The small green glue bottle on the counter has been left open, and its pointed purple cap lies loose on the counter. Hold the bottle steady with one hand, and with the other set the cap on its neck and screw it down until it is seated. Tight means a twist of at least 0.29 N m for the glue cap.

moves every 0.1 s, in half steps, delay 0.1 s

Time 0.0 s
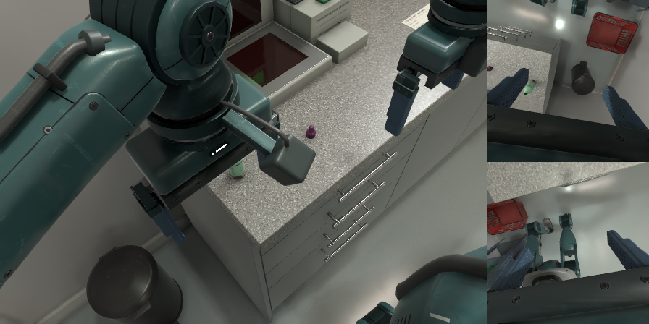C555 R550593333500600499579501561110e620551353 L486582295500600500421500439110e440547237

hold
R497502503 L499504501500498497500
R494502508500498500493 L497508506500494494495
R488506517 L494516511500486489500
R481512527500496500495 L491526517502478482496
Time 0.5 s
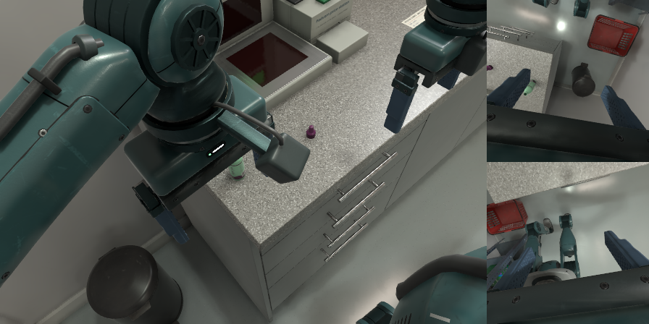C555 R549594335500600500579501562103e619552354 L485584296504600500424504435105e439549237

R476514532500494500500 L488534522502474476500
R476514532500494500495 L488534525503472475496
R477516534500494500500 L490534524503472475500
R477518534500494500495 L491532523502474476496
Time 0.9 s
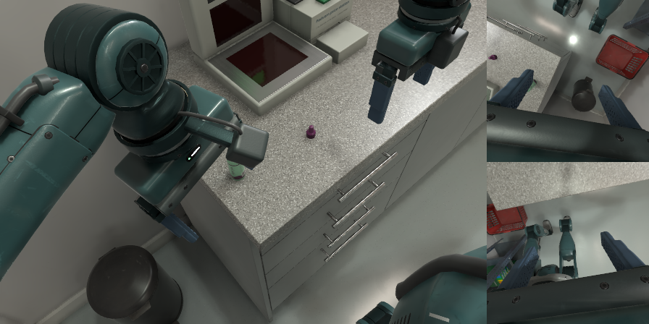C555 R544597341500600499576501565093e617553356 L483590300520598504438516423097e436554235

R476518532500494500500e483500505 L490532524502474476500
R477518531501494501495 L490534524502472476496
R477516531501494501500 L490534524502472476500
R477518531500494500495 L490534524503472475496
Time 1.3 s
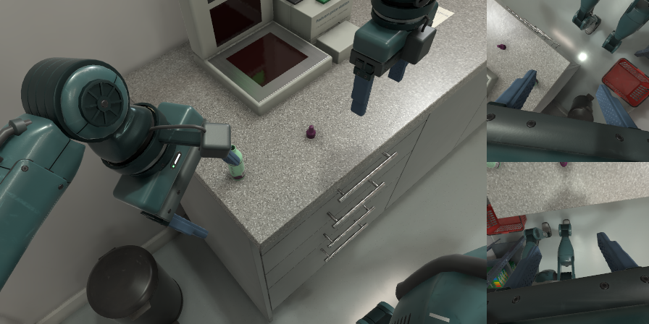C555 R539600348500600499573501568083e613554357 L481597306536592511459527413089e432562232

R478522532500494500500 L491532525503472475500
R478522529501494499495 L490532524502474476497e490526481
R478522529503494500500 L490532524503472477500
R478524529501494501494 L490534524503472477496
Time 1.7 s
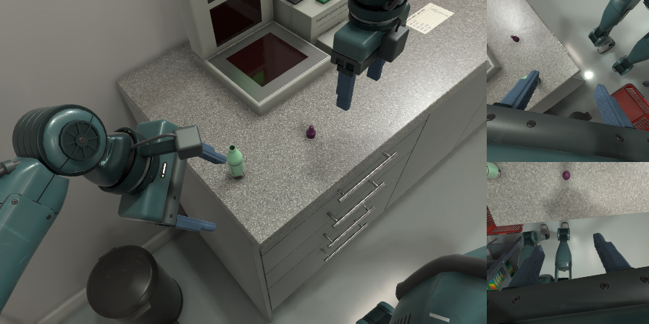C555 R534606356500600500569500572073e607557360 L478605312551583523487534407082e429571227

R480526528500494500500 L491534525503472475500
R480526528500496500495 L491534525503474475496
R481528527500496500500 L491534525502474476500
R481530527500494500495 L491532525502472476496
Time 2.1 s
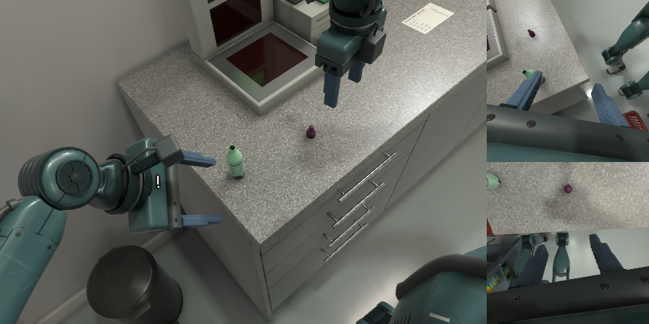C555 R530611361500600500567500574062e604559361 L477611317559573535510536407074e427576225

R483532525500494500500 L493532524502472476500
R483532522501494501495e484508504 L491534523502472476496
R484532521501494501500e484506504 L491534523503472477500
R484534521500494500495 L494534523505472476496
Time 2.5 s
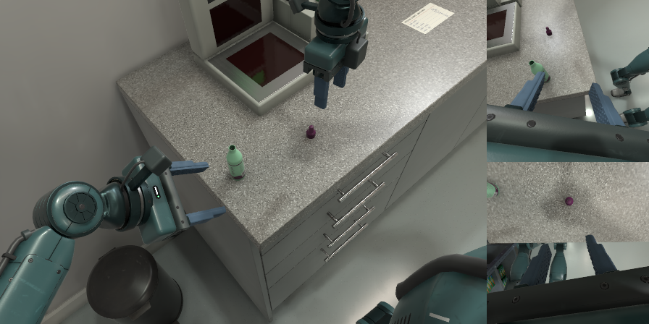C555 R526618366500600500564500577052e600561363 L475619322562561548535533412066e427583222

R486536520500494500500 L494534523503474475500
R487538518500494500497 L494536523502474476500
R490538515500494500500 L494536523502472476500
R490540513501494501500 L497536523502472476500
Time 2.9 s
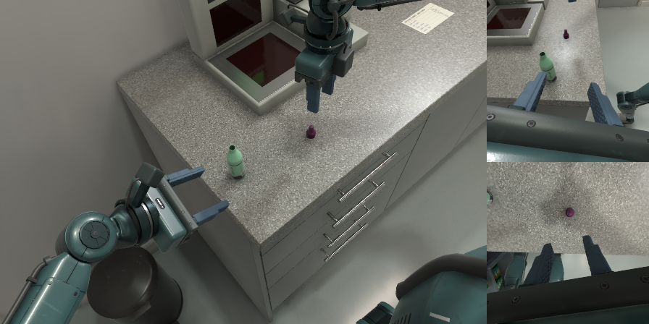C555 R523627371501600500560500580044e596566364 L473627328561547564561524424062e427592219

R491540511501494501500 L497536523502472476500
R493542510500494500500 L497534523503472475497
R494542508500494500500 L497536520505474476500
R496542507500494500500 L498538518503474477500
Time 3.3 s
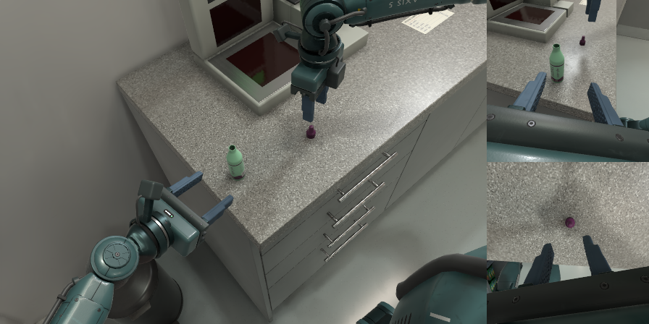C555 R521635373500600500556500583044e594569365 L473634332555536575577514437059e427598218

R497538503500496500500 L500534517502474479500
R499530501500496500500 L501526513502480482500
R500522500 L500518508502486487500e509534497
R500514500e499498499 L500512506500490492500e507526496
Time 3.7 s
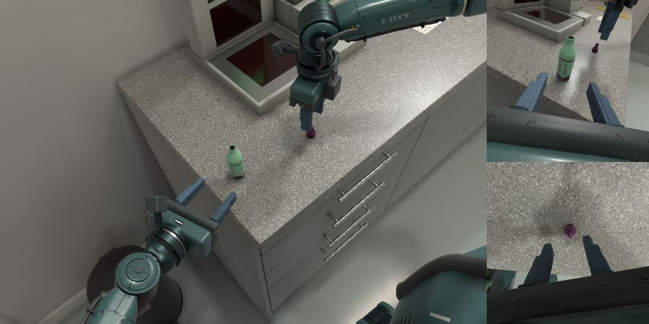C555 R521642374501600500553500585044e593573366 L472640336547527584587502451059e429607218

L501506504
L501502501
R500500500
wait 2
R500502503 L501500504
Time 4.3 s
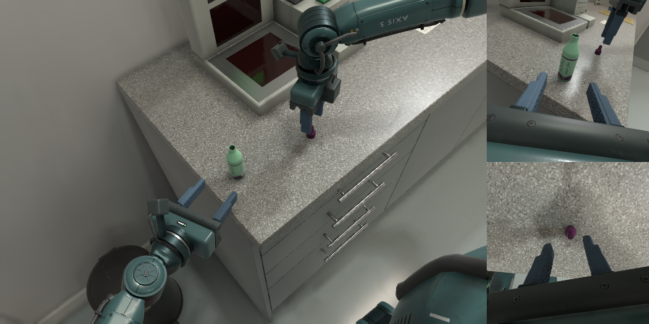C555 R521644374500600500553500585044e592573366 L472642336545526586589500454059e430611218

R501506504 L504500510
R500512506 L511502523
R500520506500498500496 L519506537500500500493
R500526506 L523510544
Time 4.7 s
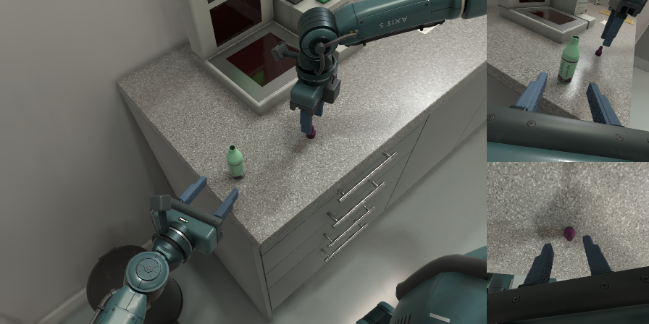C555 R521645374500600500553500585044e592573366 L474642339545526585589500454059e430610221

R500528503501500501493 L525510546500498500486
R499528501 L523512544
R501528501 L523512544
R501526501 L519512540
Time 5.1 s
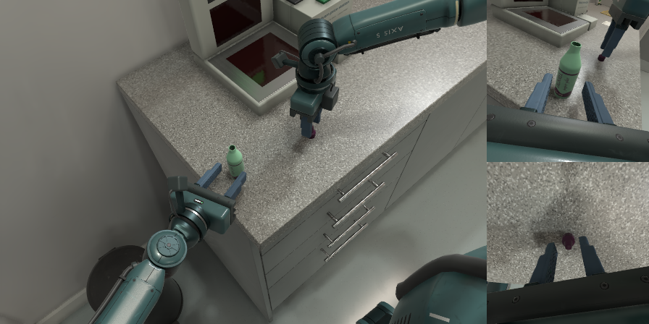C555 R521651375500600501553499585034e592577367 L479644350544526586589500454045e432612235

R500520500499500501500 L517510531
R499514499 L512506521
R500508500 L508504514500500500497
R499504501 L504502507
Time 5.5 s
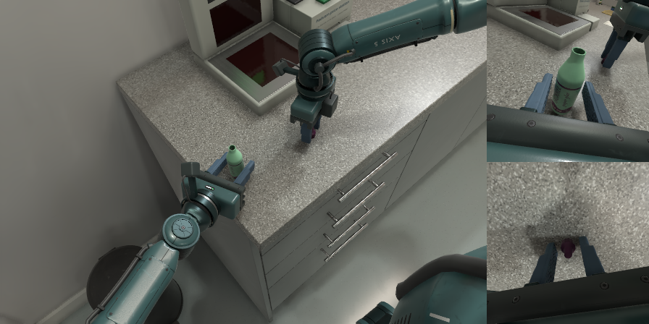C555 R521655375499600500553500585034e591578367 L483646356544526586589500454045e433613240

hold
R500500500
R500500500500500500466 L499500501500500500460
L499500501500500500460
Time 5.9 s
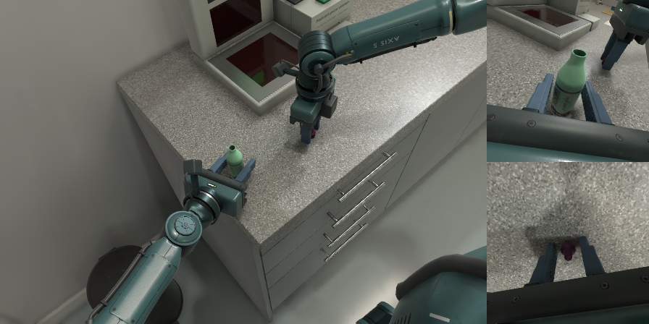C555 R520656375499600500553500585034e591579367 L483646357544526586589500454042e434613241

R500500500 L500500500500500500467
hold
hold
hold
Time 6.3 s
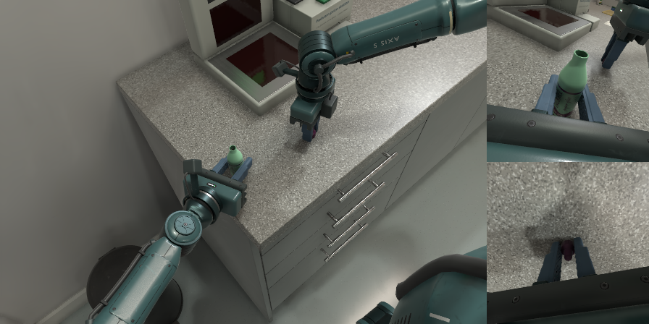C555 R520656375499600500553500585019e591579367 L483646357544526586589500454029e434613241

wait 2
R500486500500498500500
R500468500501496501500
R496438499503494503500
R492414497501492504500
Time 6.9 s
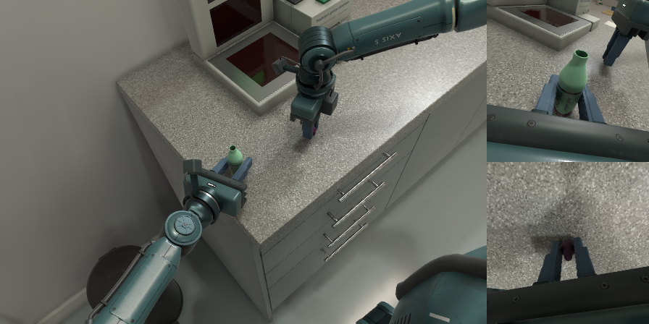C555 R520652375499600501552500586019e592577367 L483646357544526586589500454029e434613241

R485402493501490504500e503456492
R480406488501488504500e496456490
R472408483501488504500e487460490
R464412480501490504500e479466490
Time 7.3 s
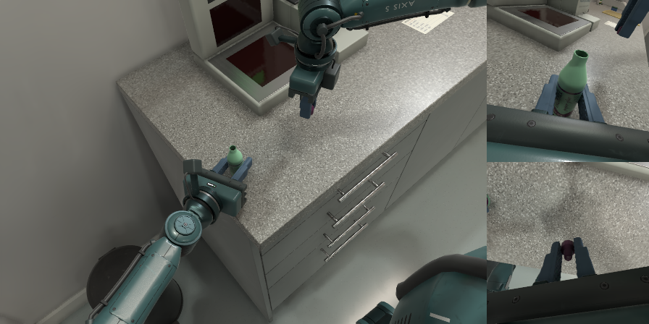C555 R517630373495600502544501590019e593567365 L483646357544526586589500454029e434613241

R452420474503490506500e463466488
R442430467503490506500e455468485
R430446459501490504500e442474484
R424466454501490504500e432482482
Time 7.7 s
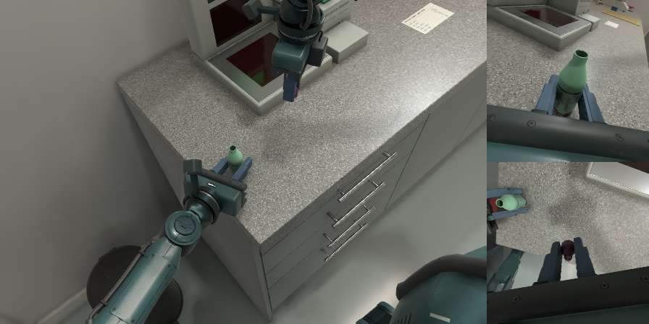C555 R506613367491600503537501593019e583560362 L483646357544526586589500454029e434613241

R420492452503490506500e432492482
R420518452503490506500e434506484
R428546458503488506500e441518488
R442566467501488507500
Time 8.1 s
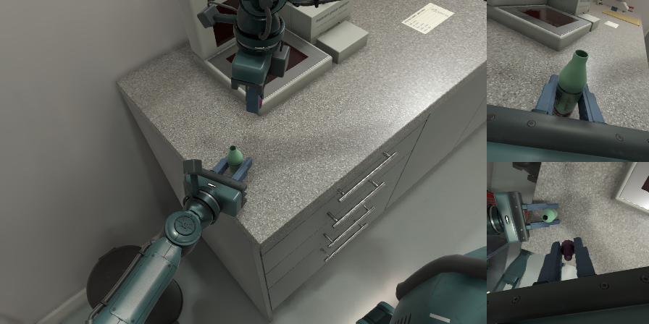C555 R491612358488599504531500595019e571560359 L483646357544526586589500454029e434613241

R464568480501492507500
R482560490501494504500
R493542496500496503500
R499524499
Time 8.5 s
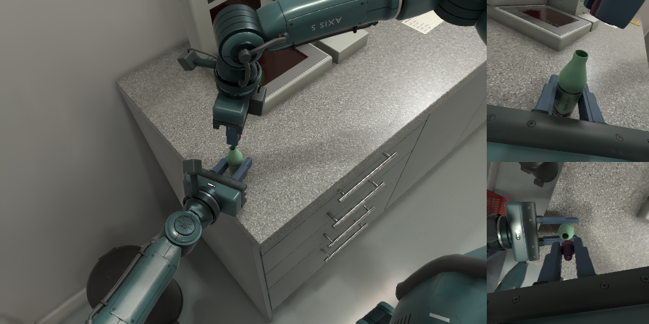C555 R482626353484599504524500597019e564566358 L483646357544526586589500454029e434613241

R500510500501498501500
R500504500
hold
hold
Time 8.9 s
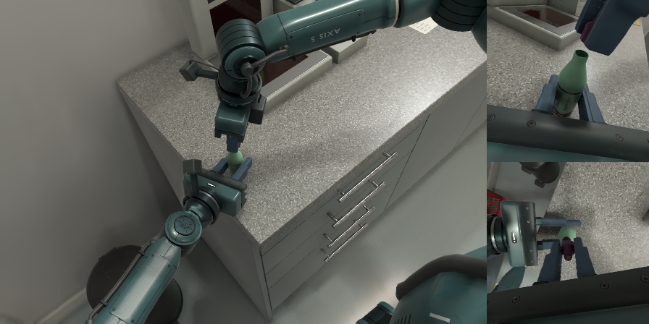C555 R481629353483598504523500597019e564568358 L483646357544526586589500454029e434613241

R500502500
R497504497499502499500
R497508497
R497510500
R499510501
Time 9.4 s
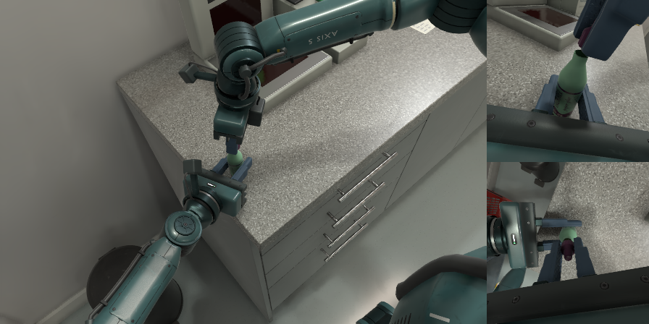C555 R481631352484599504523500597019e563568358 L483646357544526586589500454029e434613241

R500508500
R497506500
R496506501
R493506501
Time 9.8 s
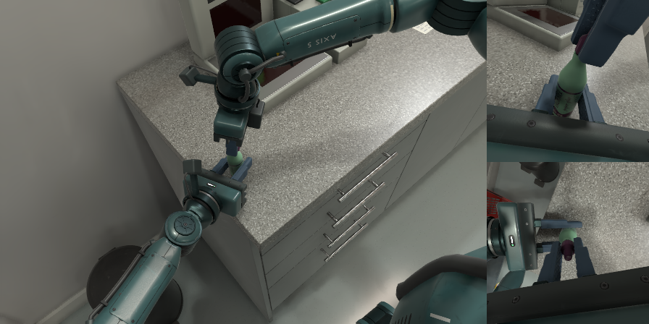C555 R481632352484599504523500597019e563569358 L483646357544526586589500454029e434613241

R493504501
R493504501
R491502503
hold
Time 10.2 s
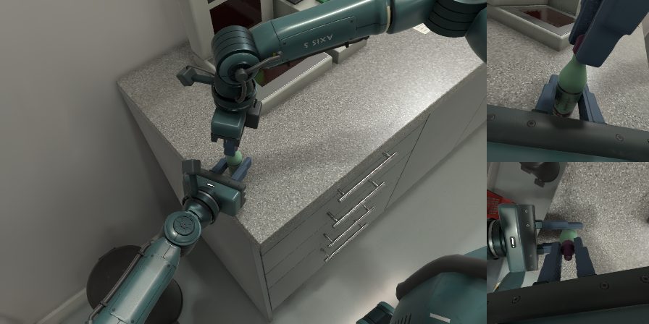C555 R479632353484599504523500597019e562569358 L483646357544526586589500454029e434613241

R494502503
R496502501499500496500
R499504501496500487500
R500504500496500482500
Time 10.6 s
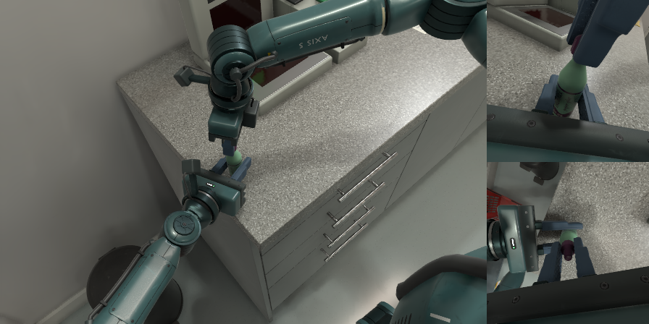C555 R479632353487599503523500597019e560569357 L482646357544526586589499454029e434613241

R503504500496500479500
R503502500497500483500
hold
hold
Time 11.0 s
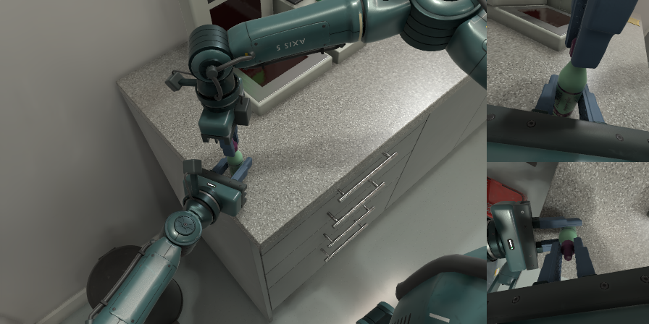C555 R480632353500600500524500597019e554571354 L483646357544526586589500454029e434613241

hold
R500500500500512500500
R500500500500534500500
R500502500500558500500
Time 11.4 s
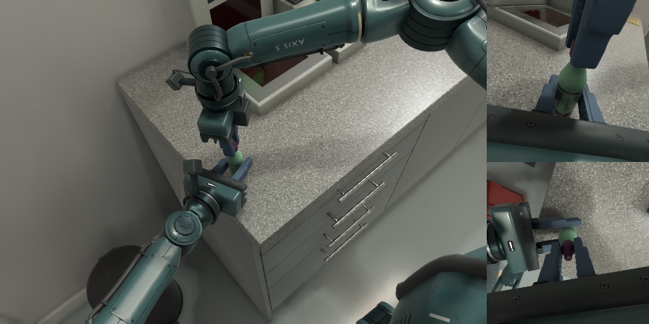C555 R480632353500600500535500594019e553570354 L483646357544526586589500454029e434613241

R500502500500578500500
R500504500500590500500
R501504501500594500500
R501504501500594500500 L500500500501500501500
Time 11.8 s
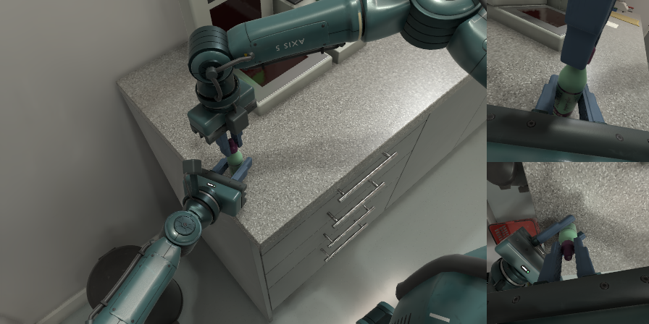C555 R480633353500600500579500562019e554570353 L483646357545526586589500454029e434613241

R501504501499596499500
R500504500499596499500
R500504500500594500500
R500504500500594500500
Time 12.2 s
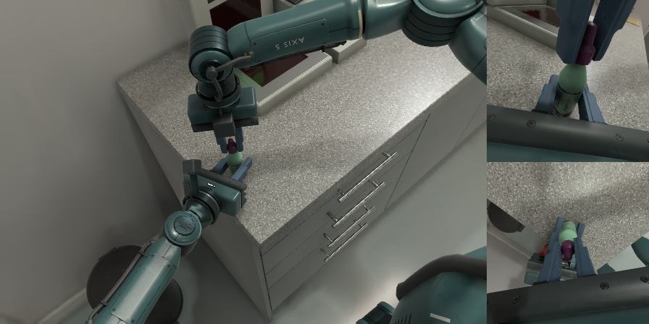C555 R480633353500600500599500487019e553567353 L483646357545526586589500454029e434613241

R500502500500596500500
R500502500500596500500
R500502500500596500500
R500502500500594500500
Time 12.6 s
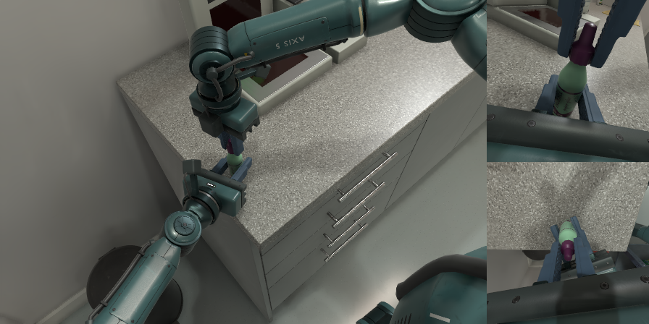C555 R480633353500600500573500431019e553566352 L483646357544526586589500454029e434613241

R500502500500594500500
R500502500500596500500
R500502500500596500500
R500502500500594500500
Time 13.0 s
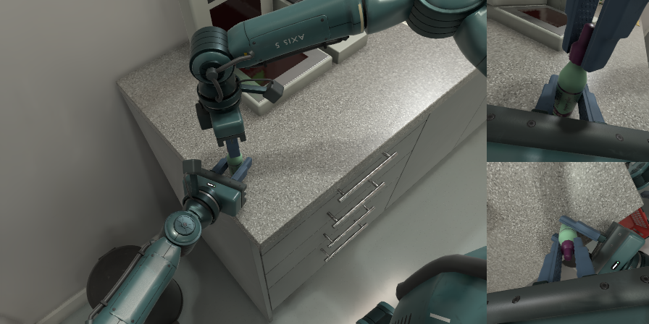C555 R480633353500600500510500400019e553564351 L483646357544526586589500454029e434613241

R499502501500594500500
R499502501500596500500
R499502501501596499500
R499502501501596499500
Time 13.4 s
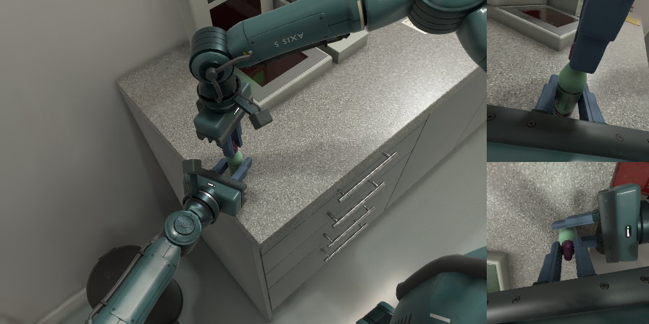C555 R480633352500600499443499418019e552561350 L483646357544526586589500454029e434613241

R499502501503596500500
R499502501503594500500
R500502503500594500500
R500502503500596500500
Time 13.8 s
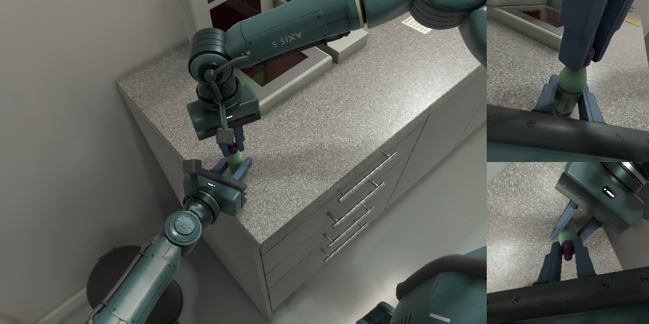C555 R480633352500600500403500475019e551559348 L483646357544526586589500454029e434614241

R500502503501596499500
R499502501501594499500
R499502501501594499500
R500502503501596499500
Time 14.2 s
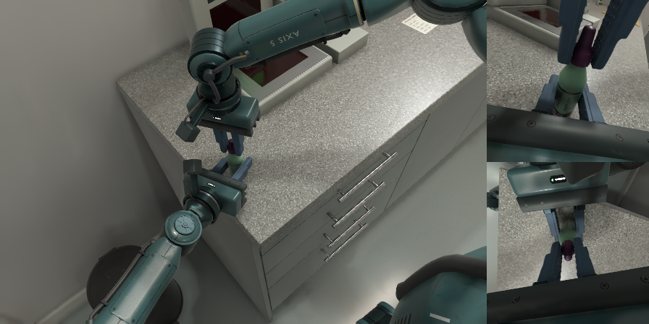C555 R480633352500600499411500545019e550556345 L483646357545526586589500454029e434613241

R500502503501596499500
R500502503501584499500
R501500501501568499500
R501500501501544499500
